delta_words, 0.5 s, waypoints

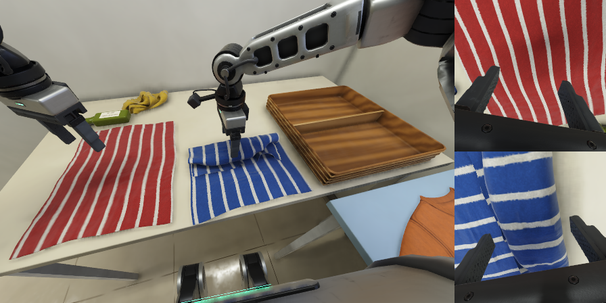R 7 319 324, 0 100 0, -24 0 97, 95. L -322 237 239, 0 100 0, -96 0 27, 75. Base. Head -9 49. Camera 389, 0 75 66, 100 0 0

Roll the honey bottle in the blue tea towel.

R down 6 away 1 B500500500
